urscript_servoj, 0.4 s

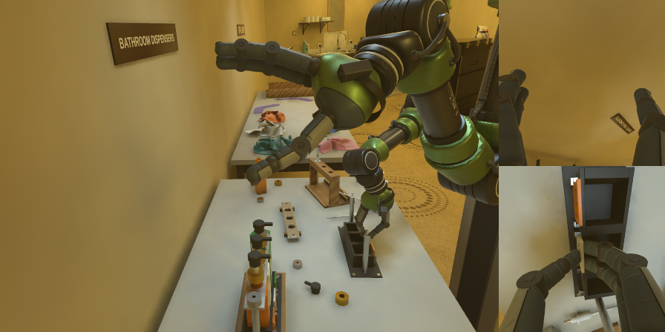R joints -43 -17 97 20 -103 40, 230 -48 60, 15 2 -99, 99 5 15, 0, tips 0 -8 145, 12 8 146, -12 7 147. L joints 35 3 141 -11 -86 -46, 512 495 571, 96 28 -8, -25 64 -73, 126, tips 0 75 145, 12 -74 147, -12 -74 147. Torso joints 838. Base. Camera 465 862 653, 11 -92 -37, -99 -9 -7
servoj([-0.7495, -0.3038, 1.6899, 0.3564, -1.8007, 0.7066]) # right
rq_move(255) # right
set_thumb([0.000, -0.008, 0.145]) # right
set_index([0.012, 0.008, 0.146]) # right
set_middle([-0.012, 0.007, 0.147]) # right
servoj([0.6138, 0.0437, 2.4661, -0.1864, -1.5084, -0.8069]) # left
rq_move(0) # left
set_thumb([0.000, 0.075, 0.145]) # left
set_index([0.012, -0.074, 0.147]) # left
set_middle([-0.012, -0.074, 0.147]) # left
set_torso([0.838])
set_base([0.000, 0.000, 0.0000])

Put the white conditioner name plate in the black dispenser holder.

servoj([-0.7482, -0.3035, 1.6864, 0.3569, -1.7989, 0.7045]) # right
rq_move(243) # right
set_thumb([0.000, -0.012, 0.145]) # right
set_index([0.012, 0.013, 0.146]) # right
set_middle([-0.012, 0.011, 0.147]) # right
servoj([0.6133, 0.0447, 2.4665, -0.1873, -1.5108, -0.8080]) # left
